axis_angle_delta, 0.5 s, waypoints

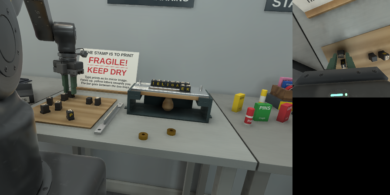R 599 164 31, 0 0 -100, -25 -97 0, 27. Base. Camera -85 -207 251, 95 8 -31, 10 -99 6

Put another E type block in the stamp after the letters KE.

position: 0.0 0.0 -0.7; rotation: -0.11 0.14 0.98 0.5; gripper: 1.1
